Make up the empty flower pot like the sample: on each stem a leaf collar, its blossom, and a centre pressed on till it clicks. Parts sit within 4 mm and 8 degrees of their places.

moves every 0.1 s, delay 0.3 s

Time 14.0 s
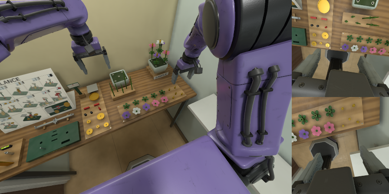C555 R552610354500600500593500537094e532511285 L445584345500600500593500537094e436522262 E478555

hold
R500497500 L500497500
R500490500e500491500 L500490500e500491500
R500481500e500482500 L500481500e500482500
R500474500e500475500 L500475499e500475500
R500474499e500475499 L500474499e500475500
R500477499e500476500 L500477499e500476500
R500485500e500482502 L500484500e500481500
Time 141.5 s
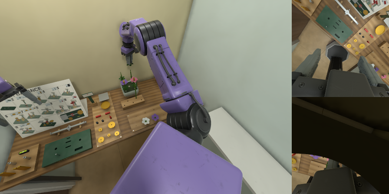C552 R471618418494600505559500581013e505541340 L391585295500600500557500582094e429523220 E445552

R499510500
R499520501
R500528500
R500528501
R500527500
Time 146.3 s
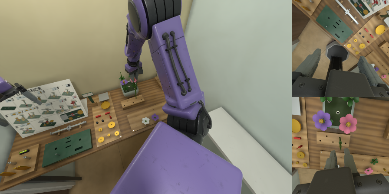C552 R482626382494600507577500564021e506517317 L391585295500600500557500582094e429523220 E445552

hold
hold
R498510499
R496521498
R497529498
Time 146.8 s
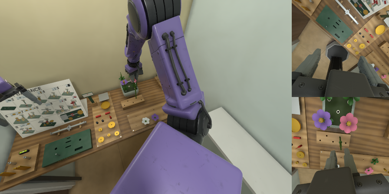C552 R482626382494600507577500564021e506517318 L391585295500600500557500582094e429523220 E445552

R498530499
R500526499
R500520499
R500512499
hold
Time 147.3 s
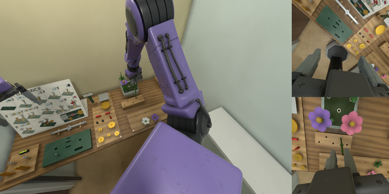C552 R481635381494600507577500564021e503521322 L391585295500600500557500582094e429523220 E445552

R500501500
hold
R500500500500500500479
hold
hold
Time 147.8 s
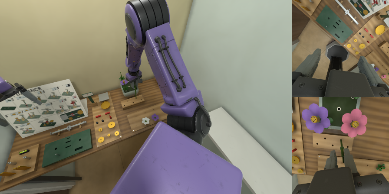C552 R481641381494600507577500564021e502523325 L391585295500600500557500582094e429523220 E445552

hold
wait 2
R500491500
R500480500
R500463500e503484481
R500450500
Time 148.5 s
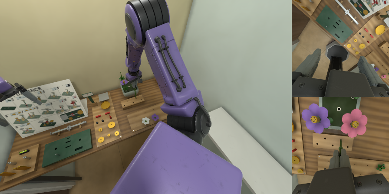C552 R480641381494600507577500564006e502524325 L391585295500600500557500582094e429523220 E445552

R498441502
R496438506
R493438511
R490439517
R486443523500500500500
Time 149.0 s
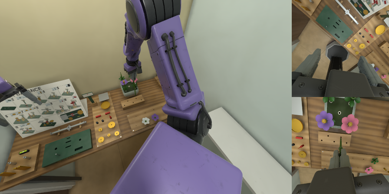C552 R480620382494600507577500564006e505516316 L391585295500600500557500582094e429523220 E445552

R483449529
R479464536
R476483540501500500500
R477510538501500501500
R480533533
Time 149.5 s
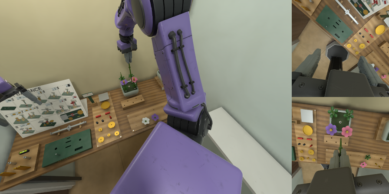C552 R474593391494600507577500564006e508513313 L391585295500600500557500582094e429523220 E445552

R486550524
R491556515
R496549507e487521511
R498537502e490514506
R499520500
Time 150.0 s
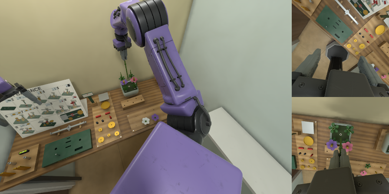C552 R465604406494600507577500564006e502526327 L391585295500600500557500582094e429523220 E445552

R500508500
hold
hold
hold
R501506497
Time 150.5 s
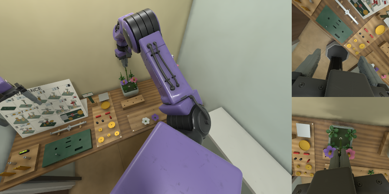C552 R464616407493599508577500564006e499532331 L391585295500600500557500582094e429523220 E445552

R501511495
R501515495
R501515497
R501514498
R501511499
R500508500
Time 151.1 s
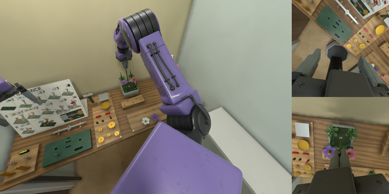C552 R465619406493599508577500564006e498532330 L391585295500600500557500582094e429523220 E445552

R500506500
R500504500
hold
hold
hold
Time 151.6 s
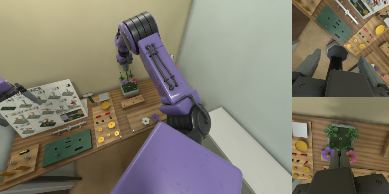C552 R465625406493599508577500564006e497534331 L391585295500600500557500582094e429523220 E445552

R500508499
R500517499
R500520498
R500516499
R500509499
R501505499
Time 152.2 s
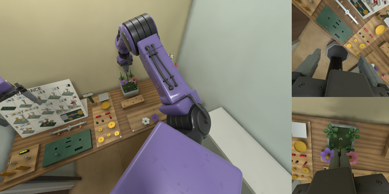C552 R465628406493599508577500564006e497535332 L391585295500600500557500582094e429523220 E445552

hold
hold
R500501500500500500500
hold
hold
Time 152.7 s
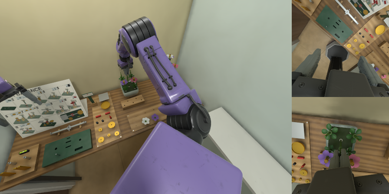C552 R465633405493599508577500564006e496537333 L391585295500600500557500582094e429523220 E445552

R500501500500500500509
R500501500500500500511
hold
R500498500
R500490500
R500481500
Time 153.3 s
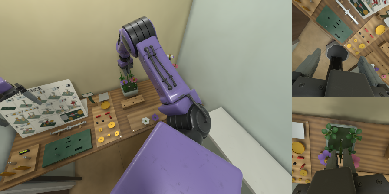C552 R465633405493599508577500564017e496537333 L391585295500600500557500582094e429523220 E445552

R501471499
R504467498
R518477493500499500500
R533492487500497500507
R546507482500495500500
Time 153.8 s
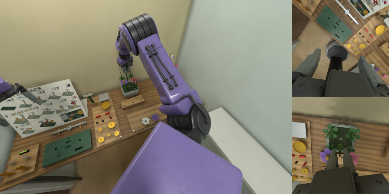C552 R465627405493599508577500564017e498534332 L391585295500600500557500582094e429523220 E445552

R553515480500493499500e523481493
R555520479499492499500e525485497
R555523478499491499500e527488500
R554524478499490499500
R554526479500490499500
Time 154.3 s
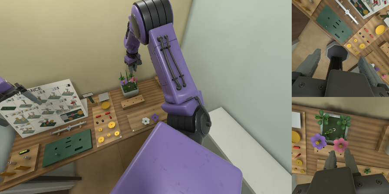C552 R481624400492599508573500568024e506524328 L391585295500600500557500582094e429523220 E445552

R553527479500490499500
R553528479500490500500
R552529479499489499500
R552530480499489499500
R551531480500490499500
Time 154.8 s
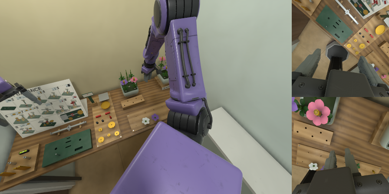C552 R506635390492599507561500579024e521520329 L391585295500600500557500582094e429523220 E445552

R550533481500490499500
R549535481500491499500
R547537481500491499500
R544539482500492500500
R539541484500493500500
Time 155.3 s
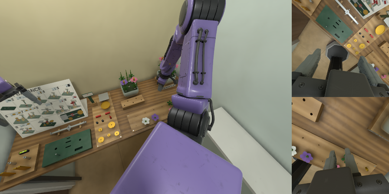C552 R529648381492600505548500588024e539524334 L391585295500600500557500582094e429523220 E445552

R528537489500496499500
R516529494500498499500
R507516498500499499500
hold
hold
